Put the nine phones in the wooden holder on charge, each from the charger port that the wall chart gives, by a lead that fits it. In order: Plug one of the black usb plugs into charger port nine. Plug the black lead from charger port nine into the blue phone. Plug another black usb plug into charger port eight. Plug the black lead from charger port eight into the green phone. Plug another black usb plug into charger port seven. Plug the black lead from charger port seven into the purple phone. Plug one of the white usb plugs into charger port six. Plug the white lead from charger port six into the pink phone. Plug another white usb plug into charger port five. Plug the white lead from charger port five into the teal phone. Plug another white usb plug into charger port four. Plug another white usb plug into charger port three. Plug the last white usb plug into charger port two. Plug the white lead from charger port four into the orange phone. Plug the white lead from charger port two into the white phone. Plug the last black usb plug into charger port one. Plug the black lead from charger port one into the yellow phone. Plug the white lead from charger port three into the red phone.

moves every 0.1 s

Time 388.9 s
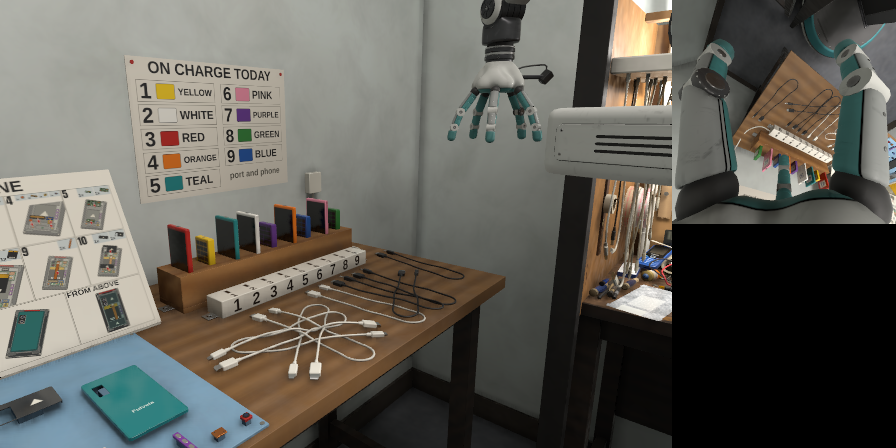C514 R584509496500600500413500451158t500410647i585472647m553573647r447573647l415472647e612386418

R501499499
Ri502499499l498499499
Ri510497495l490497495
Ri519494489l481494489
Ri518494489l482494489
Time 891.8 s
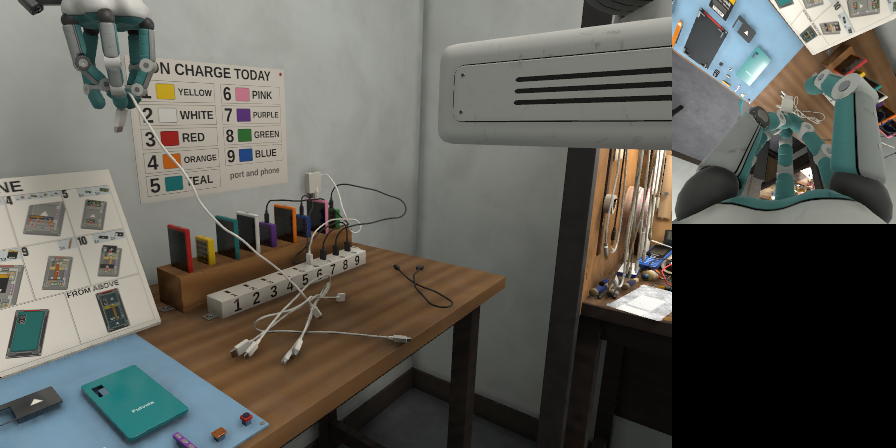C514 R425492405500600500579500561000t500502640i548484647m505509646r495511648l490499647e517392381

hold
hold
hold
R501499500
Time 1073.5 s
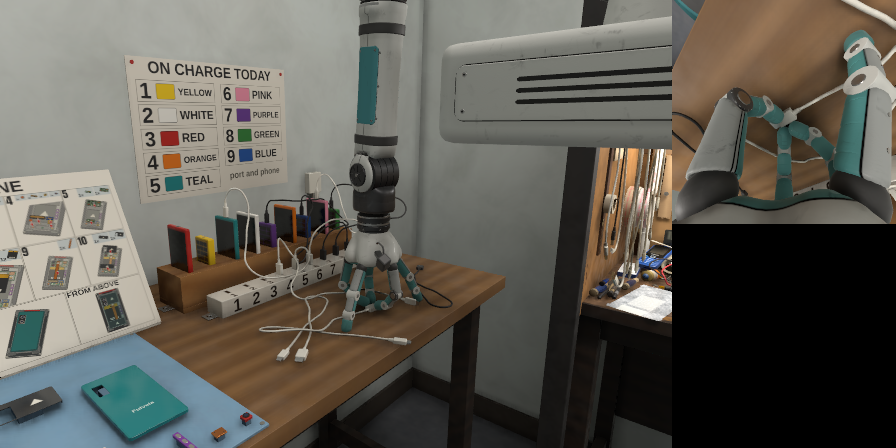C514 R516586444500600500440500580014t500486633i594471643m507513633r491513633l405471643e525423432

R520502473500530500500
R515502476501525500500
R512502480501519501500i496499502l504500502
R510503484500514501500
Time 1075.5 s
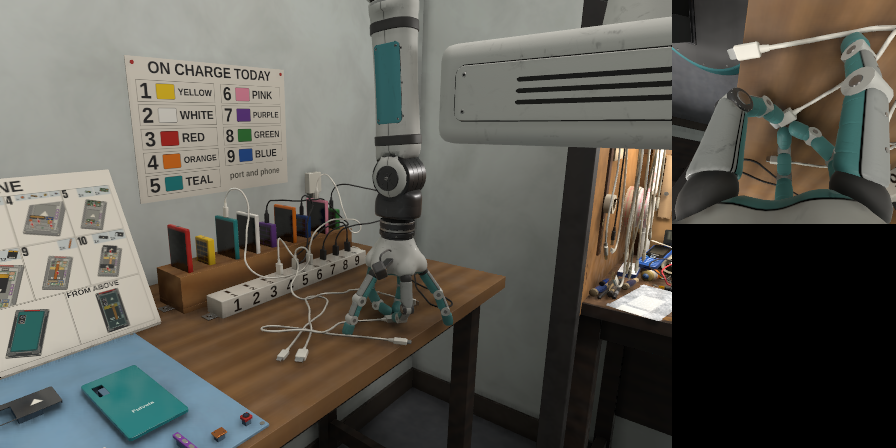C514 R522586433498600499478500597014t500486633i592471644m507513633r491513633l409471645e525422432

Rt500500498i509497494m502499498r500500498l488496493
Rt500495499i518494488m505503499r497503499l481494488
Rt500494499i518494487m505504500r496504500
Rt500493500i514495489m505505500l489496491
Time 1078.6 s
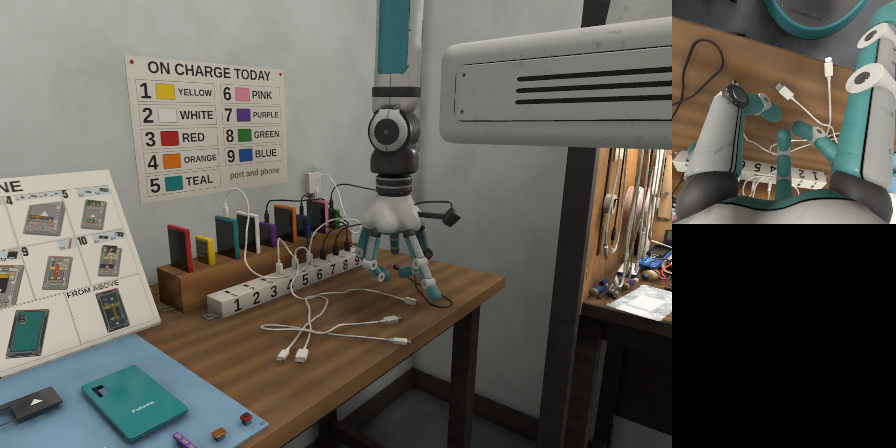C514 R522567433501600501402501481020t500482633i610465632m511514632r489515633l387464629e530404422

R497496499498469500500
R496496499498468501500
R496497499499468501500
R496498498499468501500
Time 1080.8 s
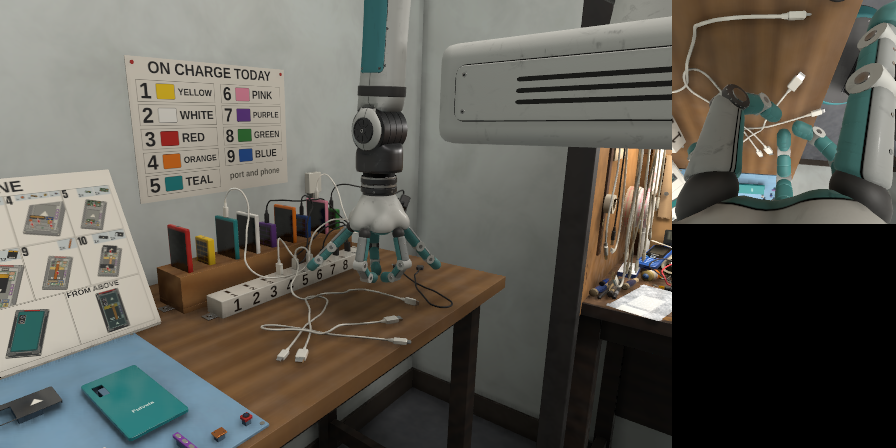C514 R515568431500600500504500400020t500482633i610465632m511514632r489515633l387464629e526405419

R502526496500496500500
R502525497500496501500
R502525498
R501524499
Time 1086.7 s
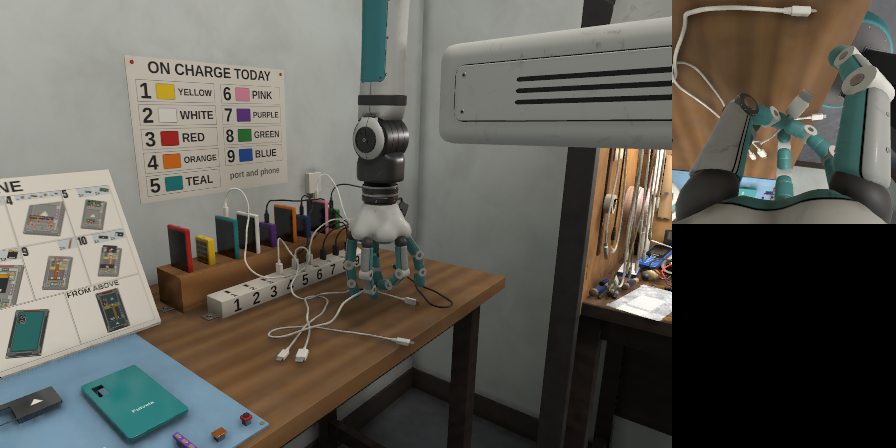C514 R515571430500600500509500400006t500494634i580474647m504507634r489515647l465489656e525407420

Rt500502498r504495500l516505497
hold
hold
hold
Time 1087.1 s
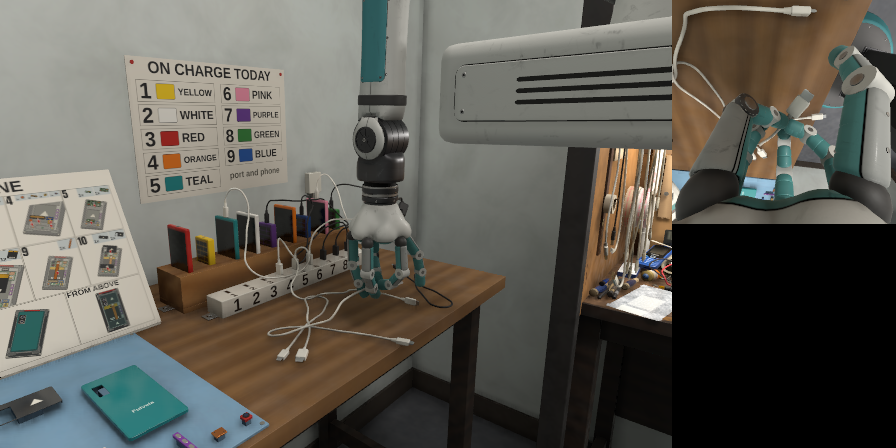C514 R515571430500600500509500400002t500495633i580474647m504507633r492511647l478493653e525407420

hold
Rr502497499l512504495
Rt500503504i496502500m506508505r502497500
Rt500508502i485505503m507509507l511504495
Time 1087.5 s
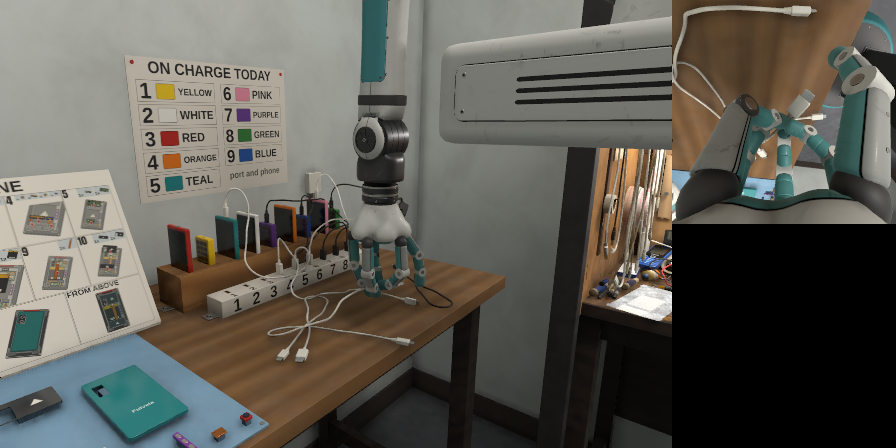C514 R515571430500600500509500400001t500496635i578475647m505509635r493510647l487496649e525407420

Ri485505503m507510507l507502496
Ri490503503m506507506
Ri492503503m498497501
Ri492503502m497494500l502501499
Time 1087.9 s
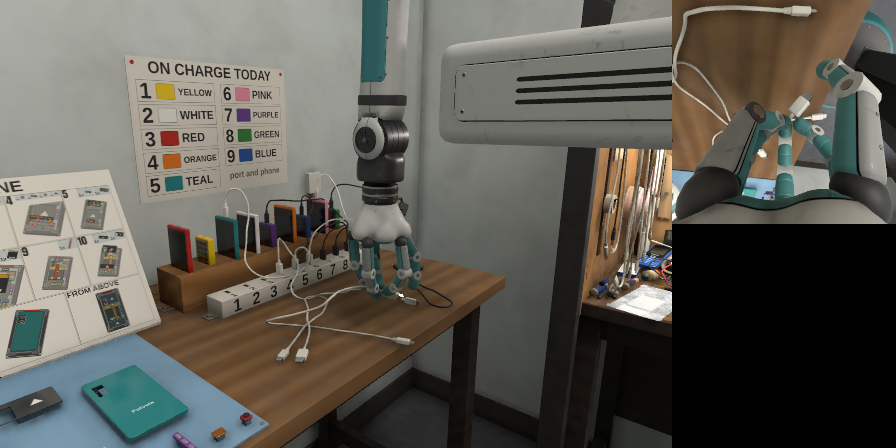C514 R515571430500600500509500400006t500501637i564479651m510515641r494512649l490497648e525407420

Ri491503502m496494500
Ri489503502m496494500
Ri490503501m496495500
Ri490503501m496495500
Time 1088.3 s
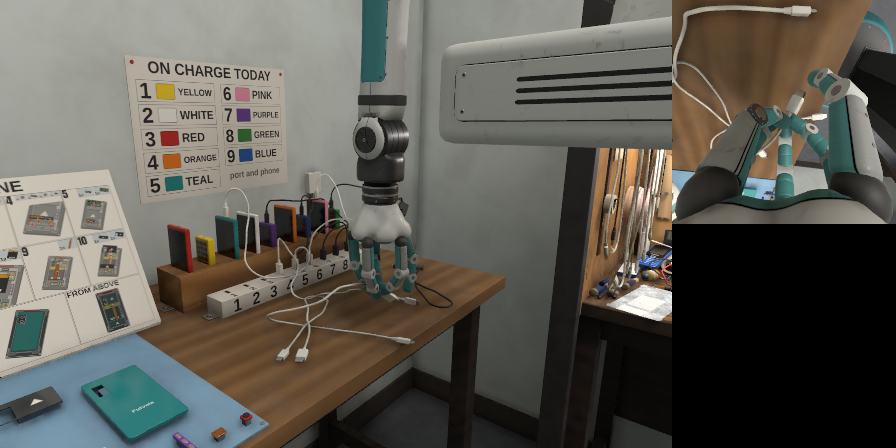C514 R515571430500600500509500400001t500500637i553483653m507510642r494512649l490497648e525407420

Ri489504501m496494499
Ri490504500m496494499
Ri489504500m497494499
Ri489504499m497494499
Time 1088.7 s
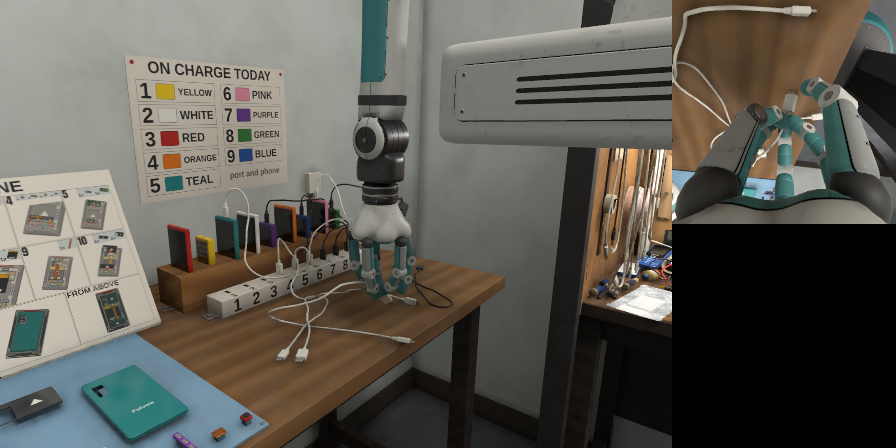C514 R515571430500600500509500400000t500499637i541487653m505508644r493511649l490497648e525407420

Ri489503499m498494499
Ri490503499m499496501
Rm501500501
Ri485505495m501500500
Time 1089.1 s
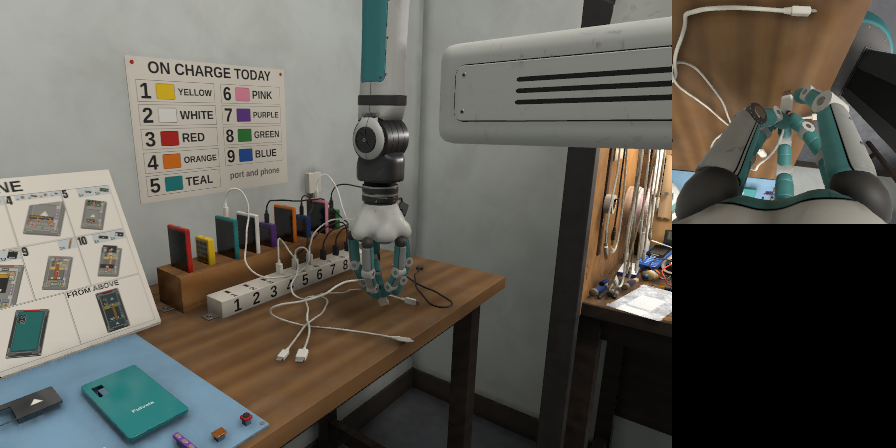C514 R515571430500600500509500400001t500500637i530490652m507509647r493511649l490497648e525407420

Ri490503498m500501500
Ri491503498
Ri493502499
Ri491503498
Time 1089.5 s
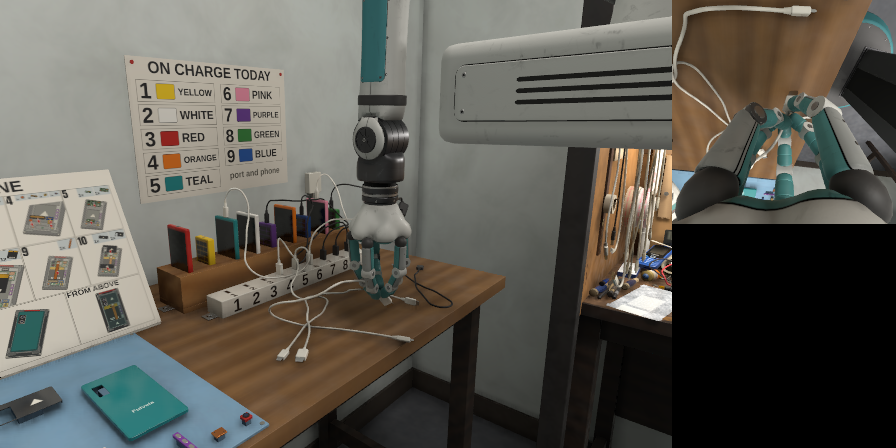C514 R515571430500600500509500400002t500500637i519494649m508510647r493511649l490497648e525407420

Ri491503498
Ri492503498
Ri490504496
Ri489505495m499498498
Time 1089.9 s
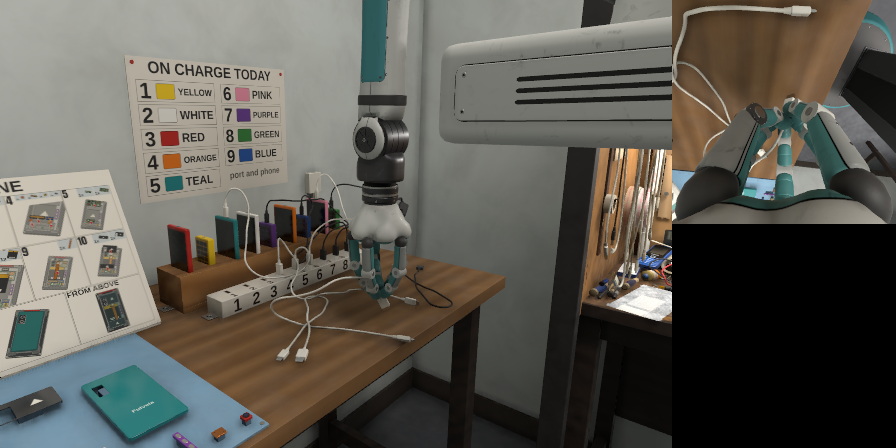C514 R515571430500600500509500400002t500500636i510496647m507511647r493512649l490497648e525407420

Ri488506493m499496497
Ri489505493m500498499
Ri496502497m500499500
Ri499500499
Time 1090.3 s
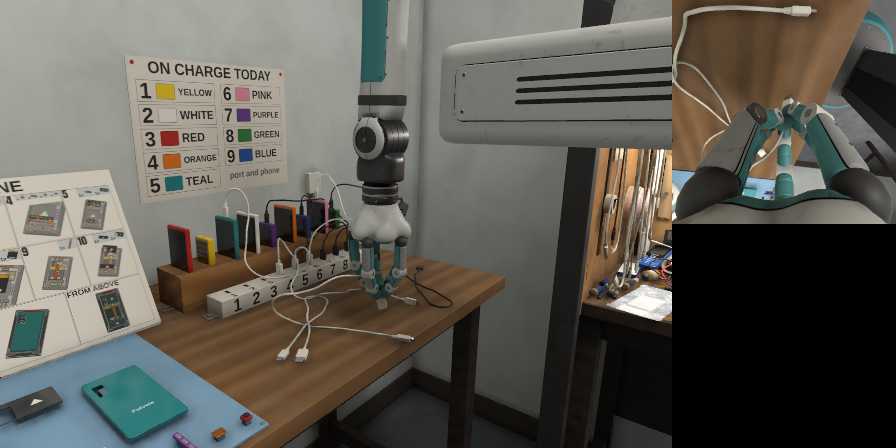C514 R515571430500600500509500400004t500502636i509497647m508511647r492512649l490497648e525407420

Ri500500499
hold
hold
Rt500507500i489504493m493490494r506491494l508502495
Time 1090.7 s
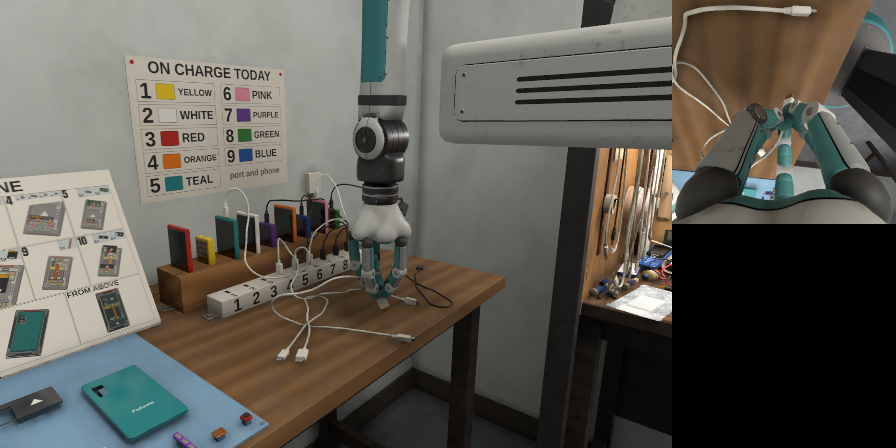C514 R515571430500600500509500400003t500501636i510497647m508511647r492512649l490497648e525407420

Rt500509496i487504492m492488492r508488492l511503493
Rt500509495
Rt500506495i487504492r507487492
Rt500505496m493488492l511502493
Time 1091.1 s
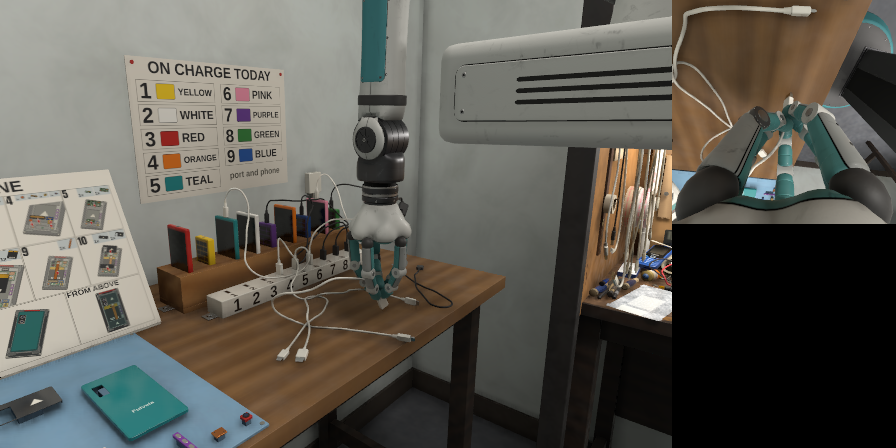C514 R515571430500600500509500400006t500505636i509498646m507512648r493513649l491498647e525407420

Rt500505497i487504491
hold
Rt500507494
Rt500506494i487503492
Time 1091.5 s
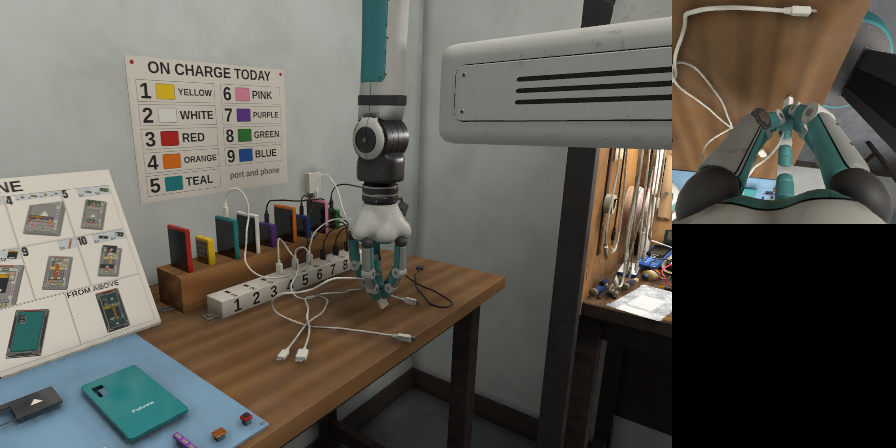C514 R515571430500600500509500400007t500504636i509498646m507512648r493514649l491499647e525407420

hold
hold
Rt500507494
hold
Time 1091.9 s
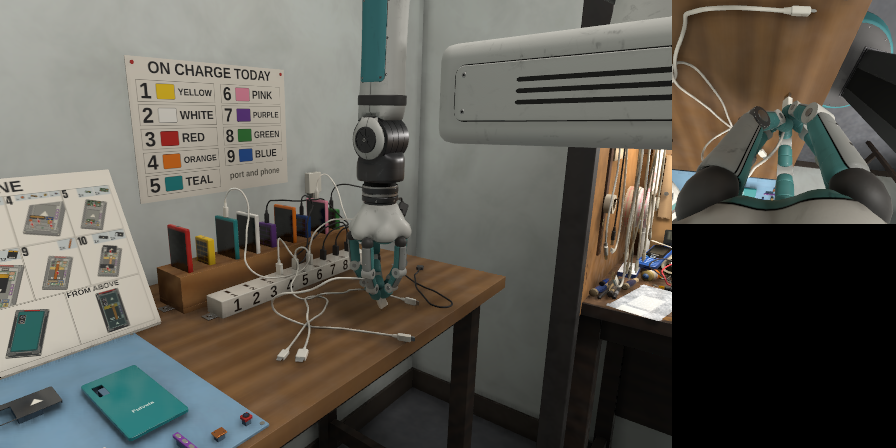C514 R515571430500600500509500400006t500504636i509498646m507512647r493513649l492498647e525407420

hold
Rt500506495i506498501r506489494l510502494
Rr507487492l513503491
Rt500506496
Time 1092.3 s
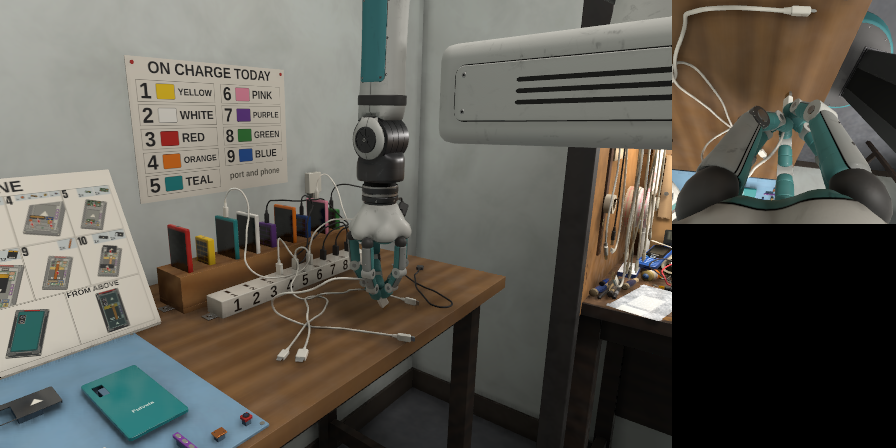C514 R515571430500600500509500400006t500504636i512496646m507512647r493513649l492498646e525407420

Ri506497500
Rt500505497i506498500l513503491
Ri506498500
Rt500506494i506498500m492489492
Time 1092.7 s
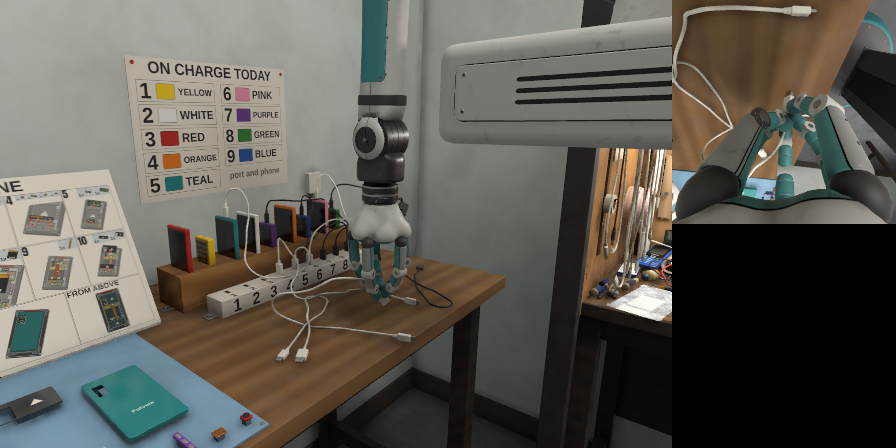C514 R515571430500600500509500400006t500504636i519494646m509510647r493514649l492498646e525407420

Ri506498500
Ri506498499
Rt500507494i506498499
Ri507498500
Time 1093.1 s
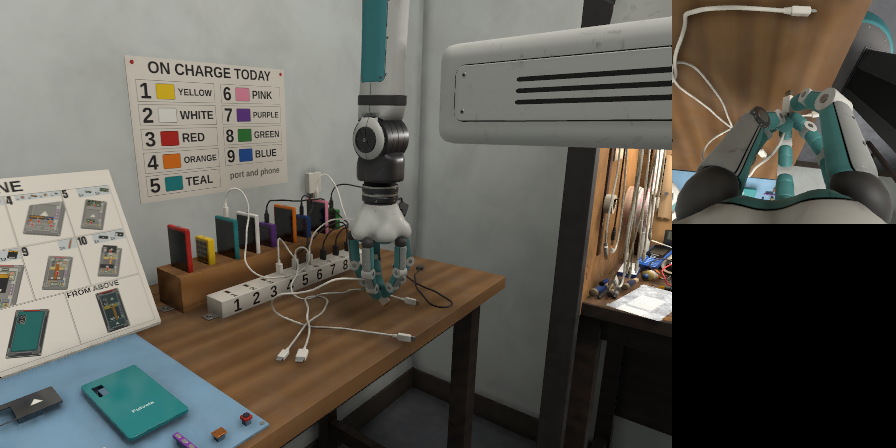C514 R515571430500600500509500400006t500504635i525492645m509510647r493514648l492499646e525407420

Ri509497501
Rt500506495i509497501
Ri510497501
Rt500506496i510497501
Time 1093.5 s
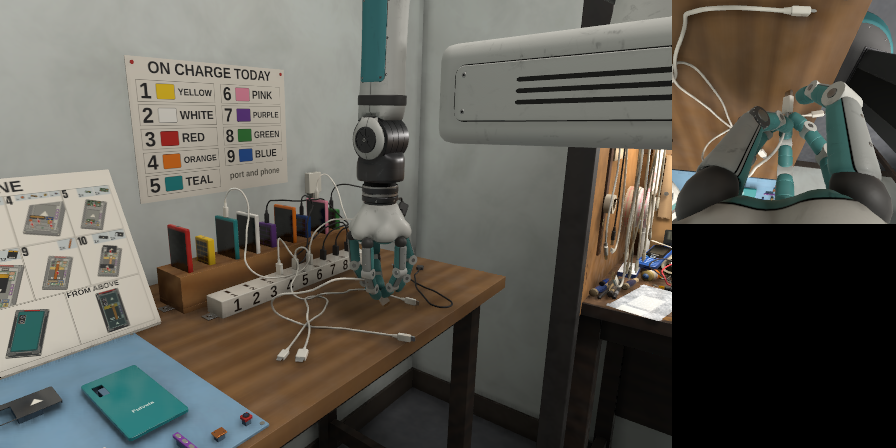C514 R515571430500600500509500400006t500505635i535489646m509510647r493514648l492499646e525407420

Rt500505496i510497500
Rt500505497i510497500l513503491
Ri509497500
Rt500507494
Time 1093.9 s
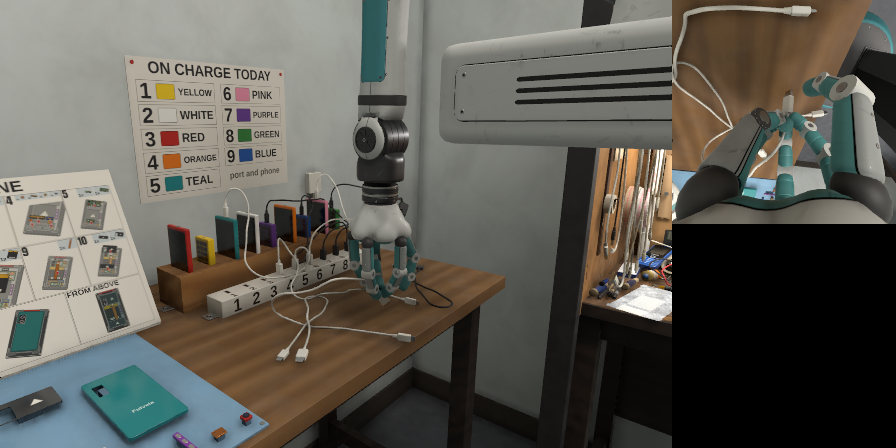C514 R515571430500600500509500400006t500505636i546485647m509510647r493514648l492498646e525407420

Rt500506494
hold
hold
Rt500507494
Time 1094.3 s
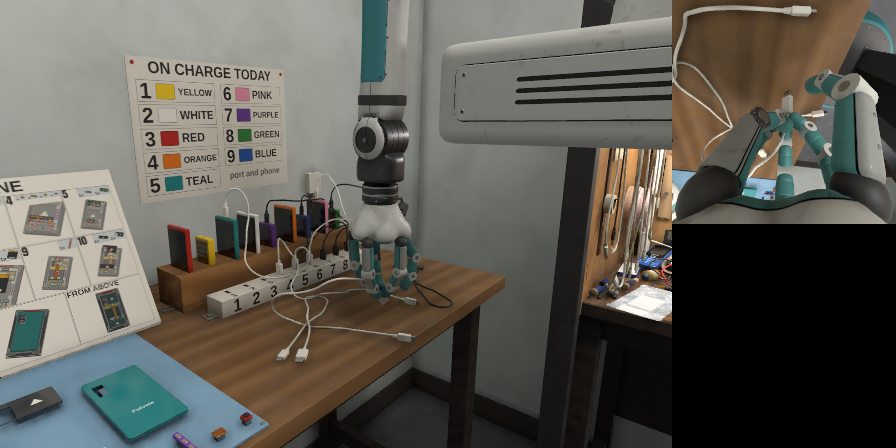C514 R515571430500600500509500400006t500505635i548484647m509509647r493514648l492498646e525407420

Rm490490492
hold
Rt500499501i496501500m496497497r501494497l504500498
Rt500488506i494502502m500502500r500496499l498498501
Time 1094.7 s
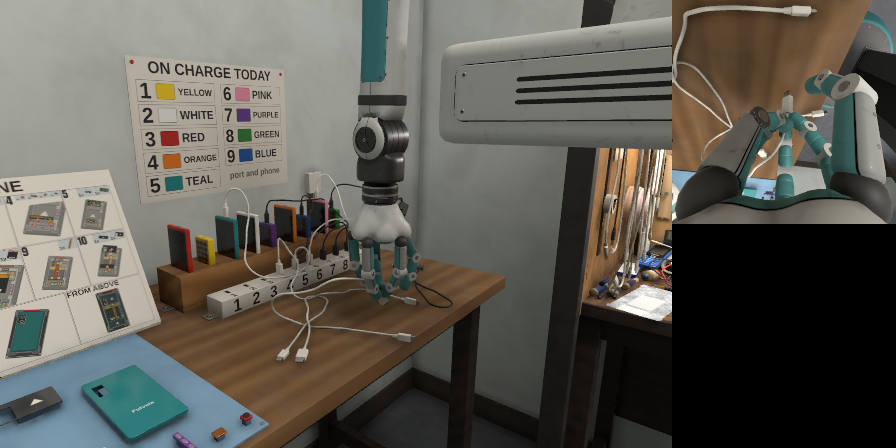C514 R515571430500600500509500400006t500504635i547485647m509510647r493514648l492498646e525407420

Rt500487506r500496498
Ri494502502
Ri494502502m499501500
Ri494502502l502502499
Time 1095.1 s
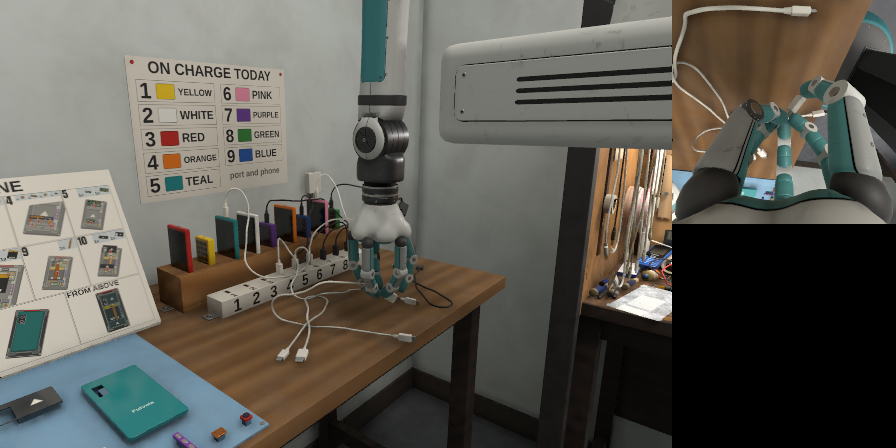C514 R515571430500600500509500400006t500494639i541487649m509511647r493510647l488495648e525407420

Ri494502502
Rt500496503i494502501
Rt500492507i494502501
Rt500493506i494502501
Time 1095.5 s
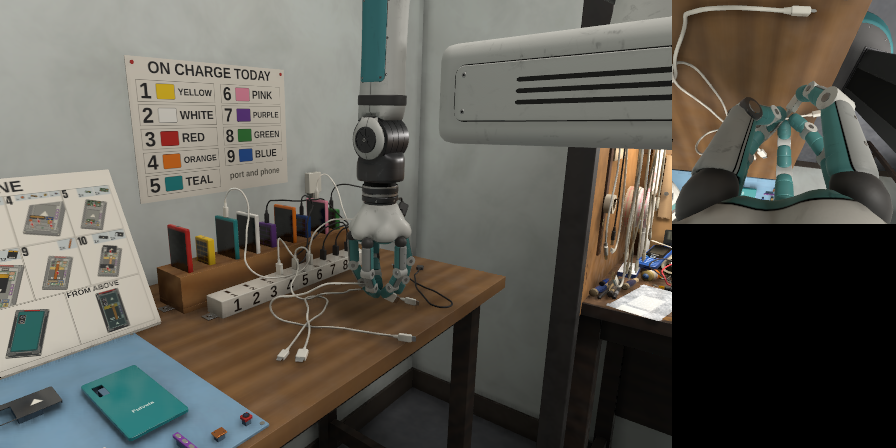C514 R515571430500600500509500400009t500489644i534489651m508511647r493510647l488496648e525407420

Ri494502501
Ri492502500
Ri491503499
Ri490503498
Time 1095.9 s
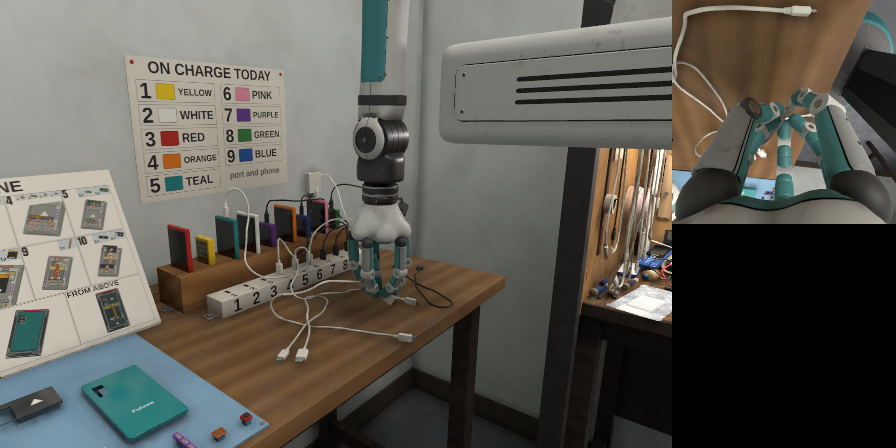C514 R515571430500600500509500400011t500486646i526492652m508511647r493510647l489496648e525407420

Ri489504497
Ri489504497
Ri489503497
Ri491503497
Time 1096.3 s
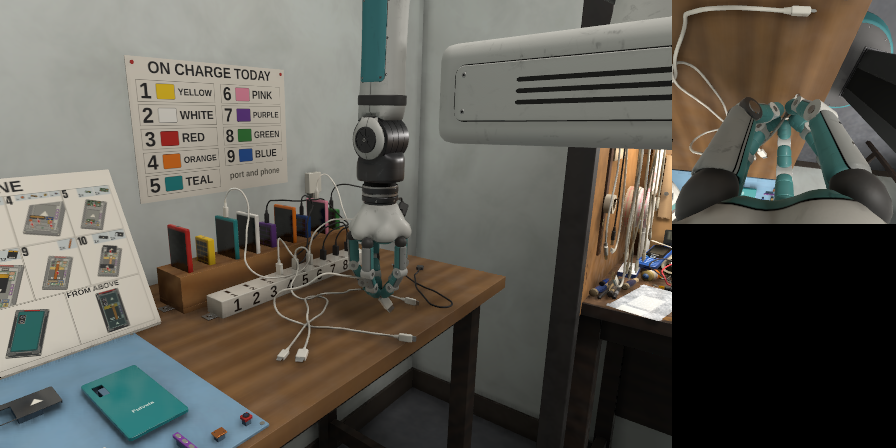C514 R515571430500600500509500400011t500486646i514495649m508511647r493511647l489496648e525407420

hold
hold
hold
hold
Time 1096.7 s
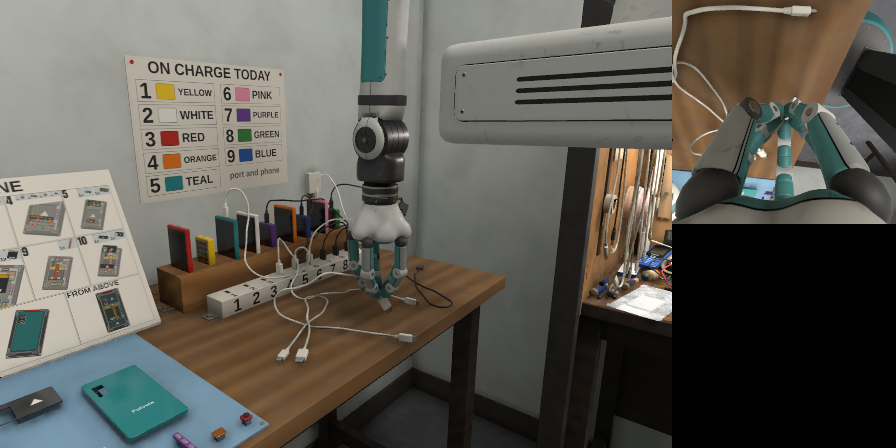C514 R515571430500600500509500400011t500486646i511496648m508511647r493511647l489496648e525407420

Rt500513496i490503494m494491496r506491495l511504494
Rt500519490i487504492m492489492r508489492l513504492
Rt500519489i487504492m492489492r508489492l513504492
Rt500517489i487503492m492489492r507488492
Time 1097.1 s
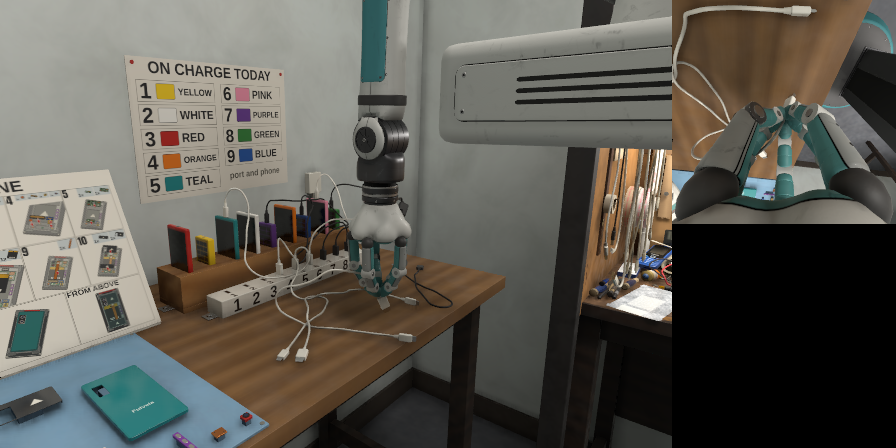C514 R515571430500600500509500400003t500493645i509498646m506509646r495509645l491499646e525407420

Rm492489492r507488492l513503492
hold
hold
hold
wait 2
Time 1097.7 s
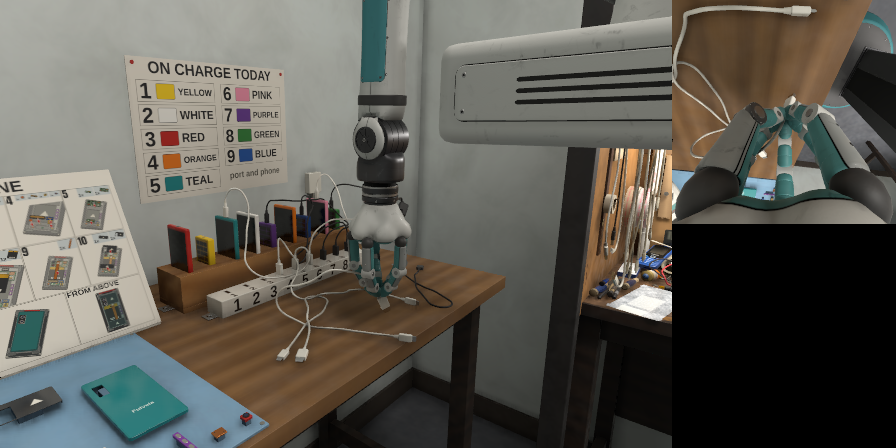C514 R515571430500600500509500400003t500493645i509499646m506509646r495509645l491499646e525407420

Ri506497501
hold
Ri506497501
Ri506497500m492490492l514502492
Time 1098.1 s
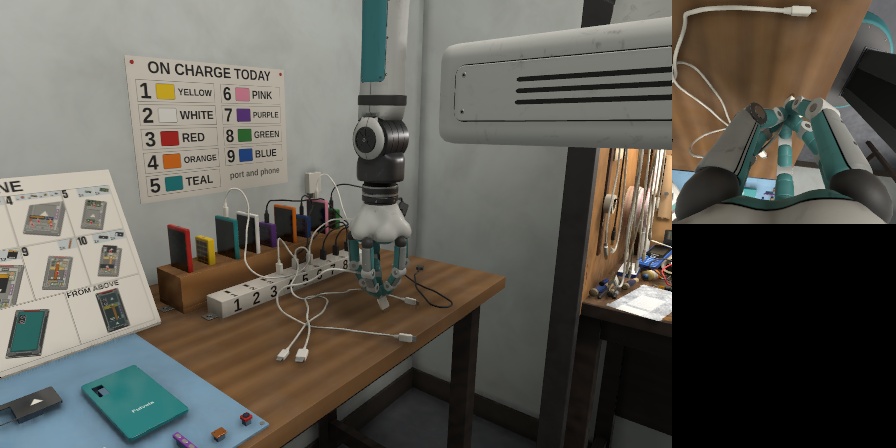C514 R515571430500600500509500400000t500494645i516495647m506505644r495509645l491499646e525407420

Ri506498500m491490491
Ri506498500
Ri506498500
Ri506498499
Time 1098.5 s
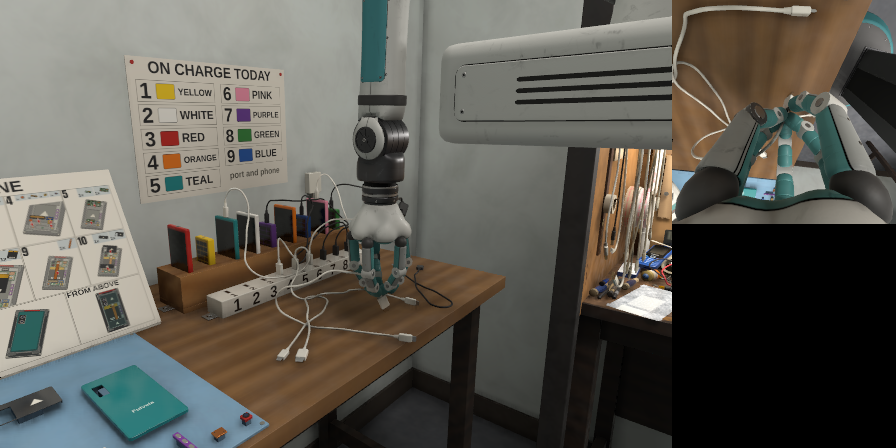C514 R515571430500600500509500400000t500494645i522493647m506505644r495509645l491499646e525407420

Ri506498499
Ri506498499
Ri507498500
Ri508497500
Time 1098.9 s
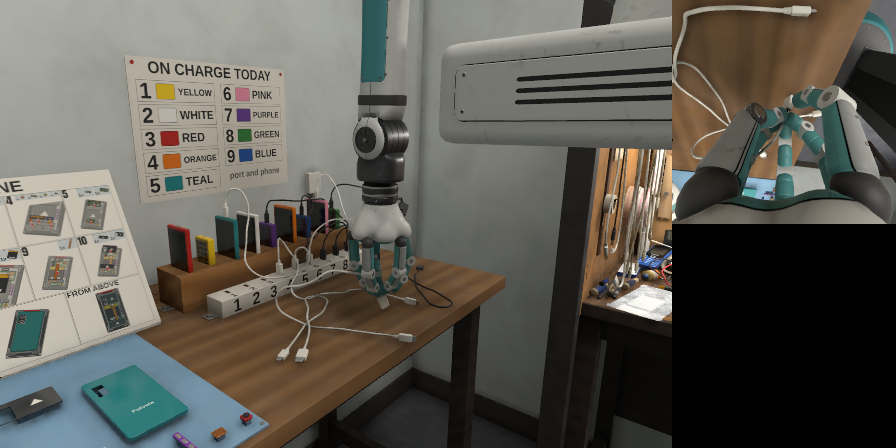C514 R515571430500600500509500400000t500494645i529491646m506505644r495509645l491499646e525407420

Ri509497501
Ri509497501
Ri510497501
Ri510497500
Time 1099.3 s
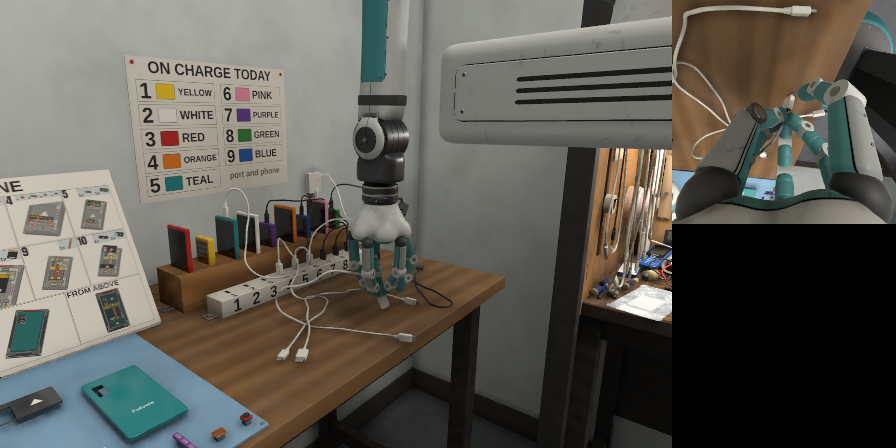C514 R515571430500600500509500400000t500494645i538488647m506505644r495509645l491499646e525407420

Ri509497500
Ri508497500
hold
hold
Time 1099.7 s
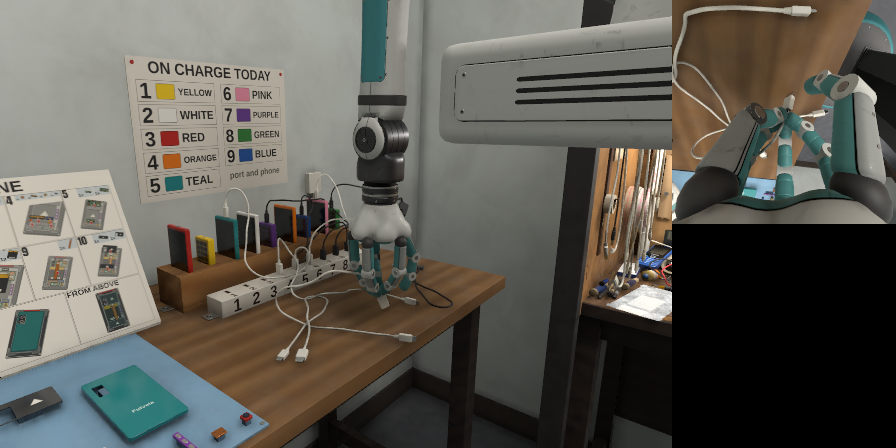C514 R515571430500600500509500400000t500494645i548484647m506505644r495509645l491499646e525407420

hold
hold
hold
hold
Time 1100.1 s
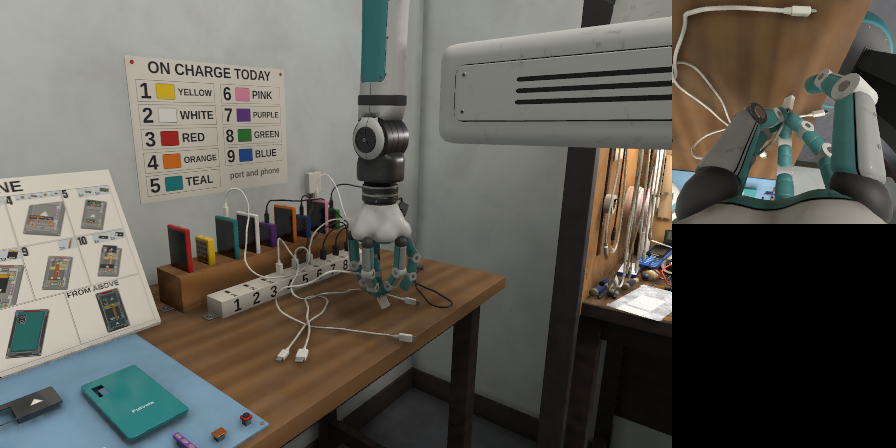C514 R515571430500600500509500400000t500494645i549484647m506505644r495509645l491499646e525407420

hold
hold
hold
hold
hold
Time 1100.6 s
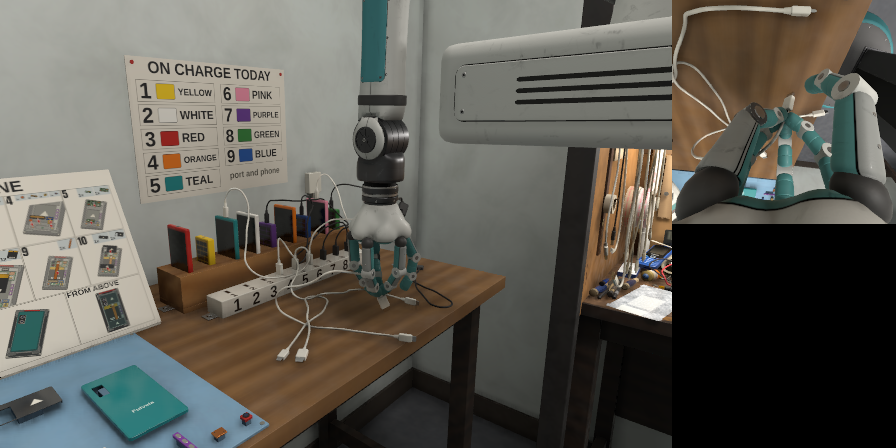C514 R515571430500600500509500400000t500494645i549484647m506505644r495509645l491499646e525407420

hold
hold
hold
hold
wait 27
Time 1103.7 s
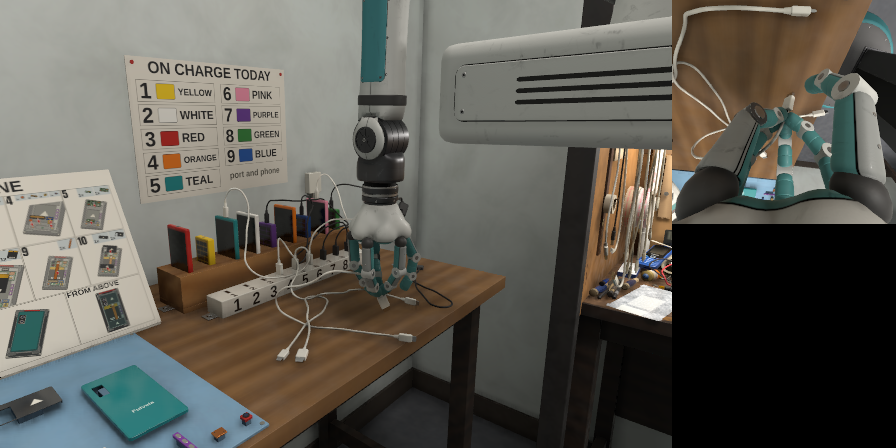C514 R515571430500600500509500400000t500494645i549484647m506505644r495509645l491499646e525407420

hold
hold
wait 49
R492493505500503501500
R483487510501507501500
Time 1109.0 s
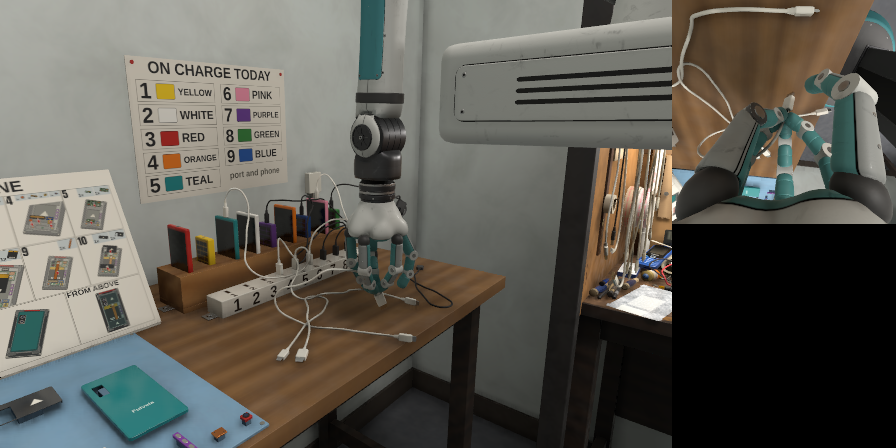C514 R513569432499600501506501400000t500494645i549484647m506505644r495509645l491499646e525406420

R479485512502512502500
R480486512503515502500
R481487511504516503500
R481488512504517503500
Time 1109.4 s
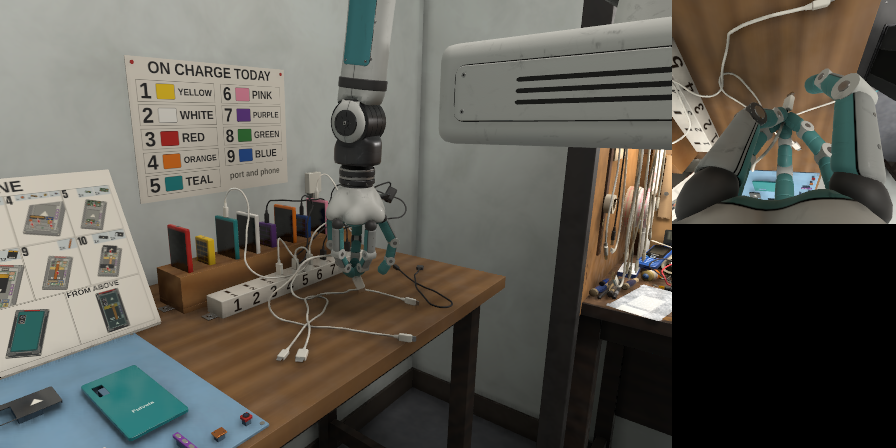C514 R504563437497600506484505401000t500494645i549484647m506505644r495509645l491499646e525403415

R481488512504517503500
R481489512504517504500
R480490512504518504500
R480492512504518504500
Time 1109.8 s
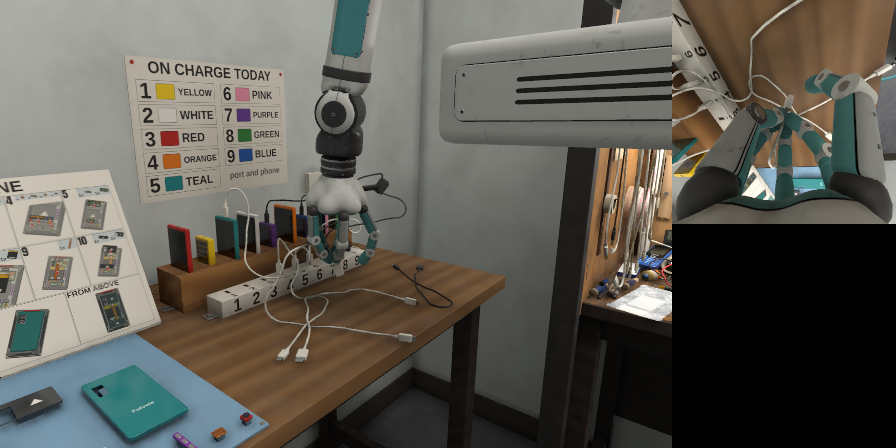C514 R495559442494599513459509409000t500494645i549484647m506505644r495509645l491499646e524401412

R480493512504517505500
R480494513503517505500
R479495513503518505500
R479496513503518506500
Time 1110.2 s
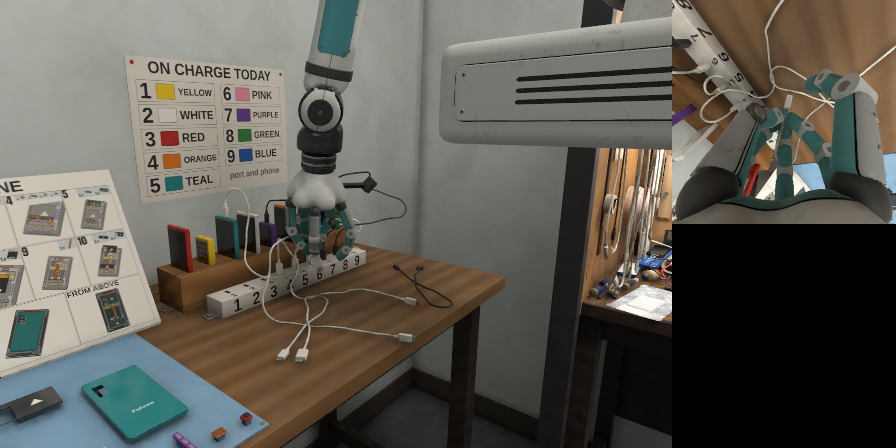C514 R486557448492598519437510423000t500494645i549484647m506505644r495509645l491499646e522402411

R479497513503518506500
R480497513503518507500
R479497513503518507500
R479497513503518508500
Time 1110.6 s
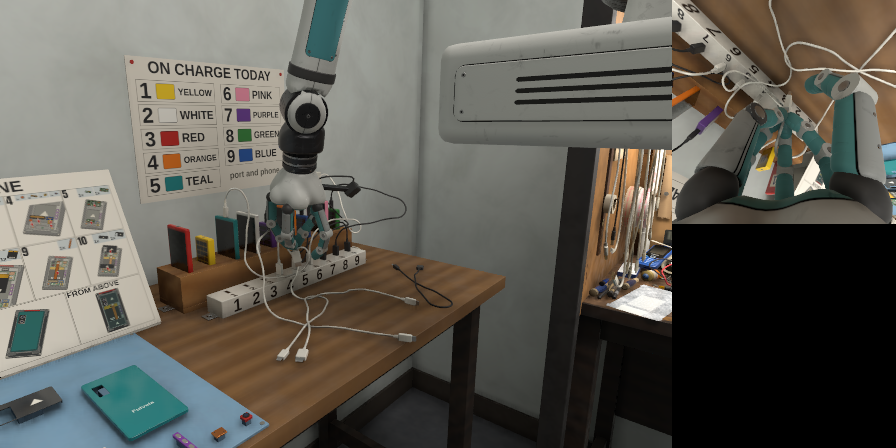C514 R476556454489596526418506443000t500494645i549484647m506505644r495509645l491499646e519404410

R479498513503518508500
R478499514503517508500
R472502517503513508500
R468506519502509506500
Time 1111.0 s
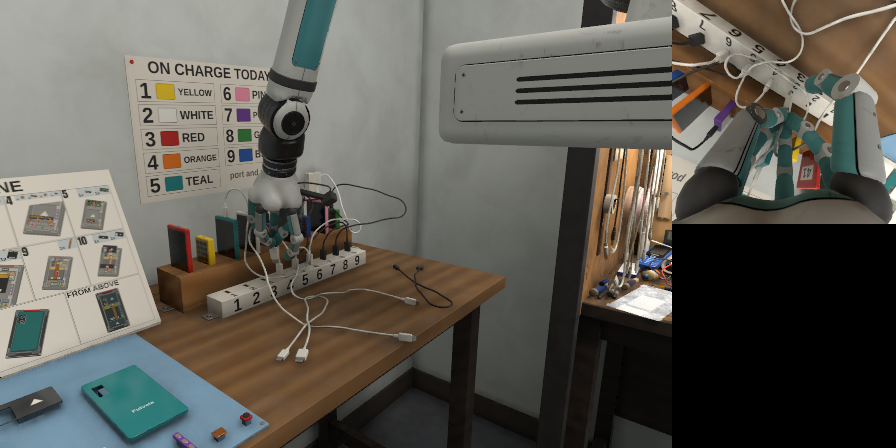C514 R465557461485593533407498462000t500494645i549484647m506505644r495509645l491499646e515408411

R475515515501505503500
R487522508499502500500
R497516503
R500505501
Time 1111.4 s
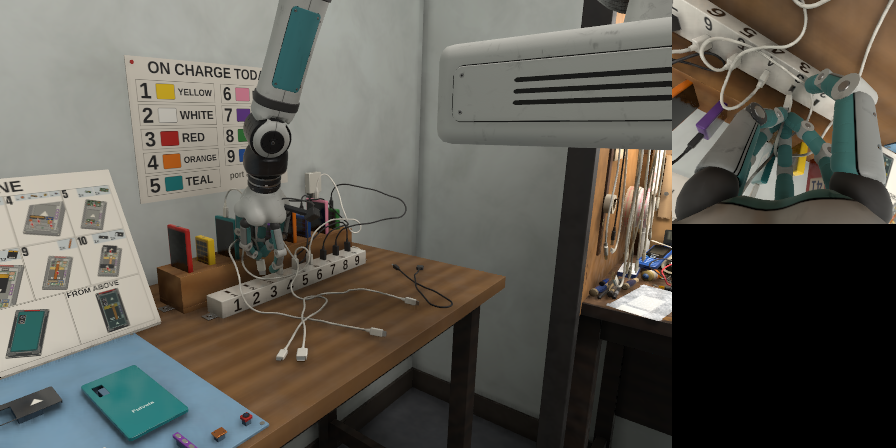C514 R459564464485593533406498465000t500494645i549484647m506505644r495509645l491499646e510417413

hold
hold
hold
hold
hold
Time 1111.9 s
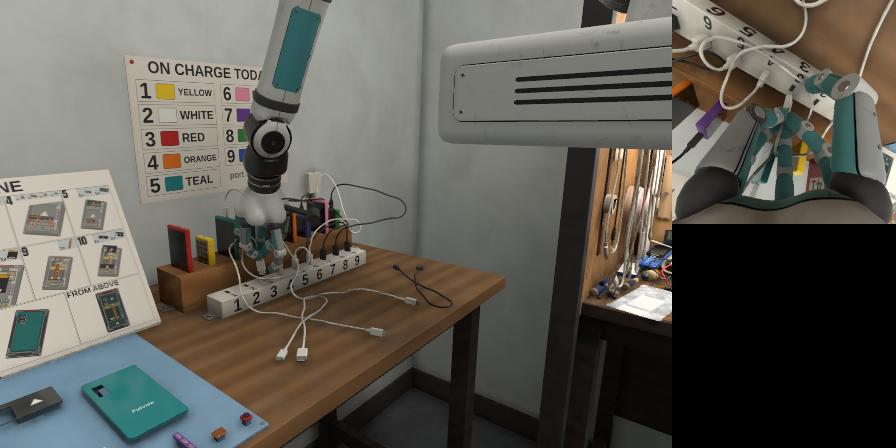C514 R459564464485593533406498465000t500494645i549484647m506505644r495509645l491499646e510418413

R502499500500507500500
R501500500500515501500
R501501500500518501500
R501501500500517501500
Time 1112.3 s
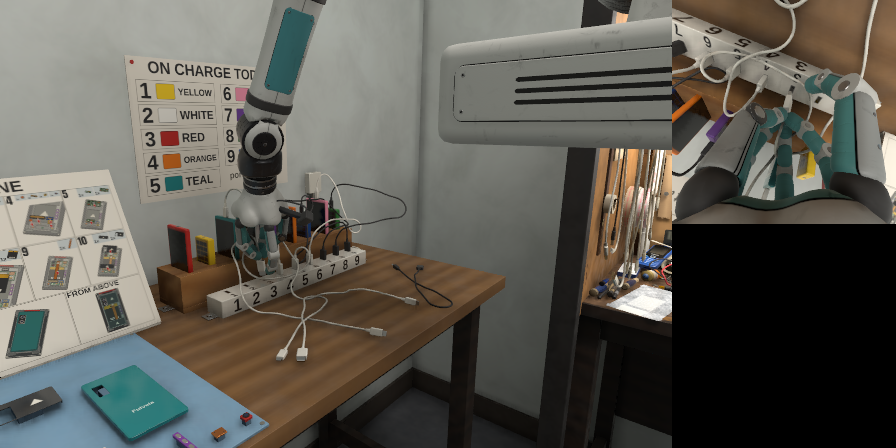C514 R459565464491593535401497485000t500494645i549484647m506505644r495509645l491499646e509419412

R501500500500517500500
R501500500500518500500
R501500500500518501500
R501500500500517501500
